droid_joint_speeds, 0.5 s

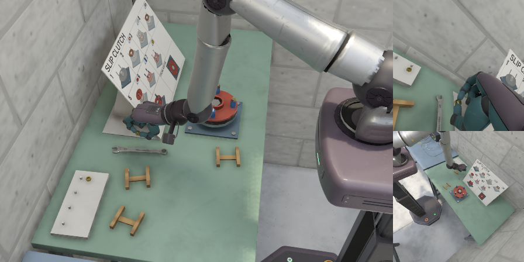R joints 17 72 1 98 -6 -49 -1, 620 -137 955, 37 -9 -93, 91 -17 38, 2, tips 18 34 106, 18 58 108, 6 43 68, -10 41 61, -21 40 55. Torso joints 928. Base. Camera 308 679 1875, 11 -68 -73, -99 -16 0

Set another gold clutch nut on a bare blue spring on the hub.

[0.40, -0.18, -0.17, 0.14, -0.53, 0.19, 0.25, 0.99, 0.000, 0.000, 0.000, 0.000, 0.000, 0.000, 0.000, 0.000, 0.000, 0.000, 0.000, 0.000, 0.000, 0.000, 0.000, 0.000, 0.000, 0.000, 0.000]
